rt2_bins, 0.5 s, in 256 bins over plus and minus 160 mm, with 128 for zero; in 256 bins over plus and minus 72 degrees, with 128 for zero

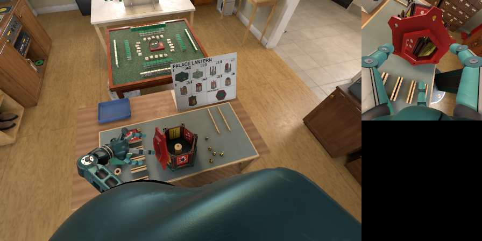R 428 -92 174, -31 -76 -58, -90 42 -7, 129, tips 0 -73 153, 63 37 153, -63 36 153. Base. Head -37 57. Camera 86 -42 893, 43 -33 -84, -60 -80 0

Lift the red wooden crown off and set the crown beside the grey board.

0 126 122 114 106 148 141 31 128 128 128 128 128 128 128 128 128 128 128 128 128 128
